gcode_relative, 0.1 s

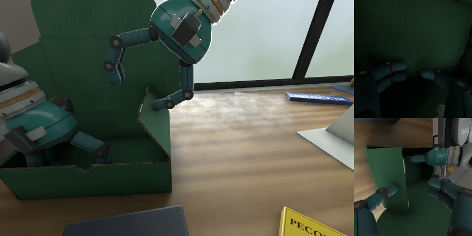R 458 20 151, 4 64 -77, 7 77 64, 60, tips 0 -40 137, 12 38 139, -12 38 139. L 419 123 10, -2 -32 -95, -8 -94 32, 25, tips 0 22 129, 12 -20 131, -12 -20 131. Base. Head -7 29. Camera 196 -12 246, 86 -11 -49, -13 -99 0

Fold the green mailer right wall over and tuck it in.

T1 G91 G1 X0.6 Y10.5 Z-9.8 A-2.9 B0.2 C0.0 S59.3
T2 G91 G1 X0.0 Y0.0 Z0.0 A0.0 B0.0 C0.0 S29.8
